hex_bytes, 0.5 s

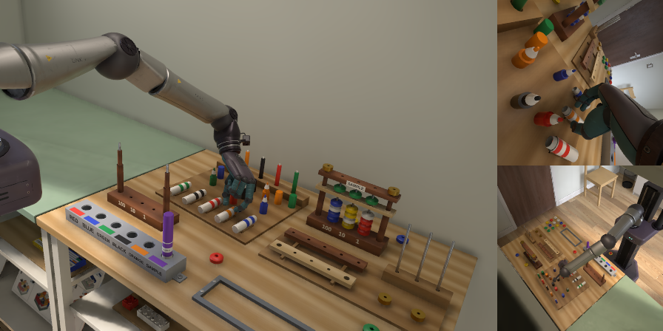R 20 573 978, -24 92 -31, 78 0 -62, 28, tips 15 25 124, 23 68 125, 6 68 125, -10 40 66, -21 39 59. Base. Camera 616, 5 42 91, 99 -11 0

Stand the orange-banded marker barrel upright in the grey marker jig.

82080085F800800800FFF81D91C7B17F27647DA7F37657CE80B7FE7DF8008007E3800800800
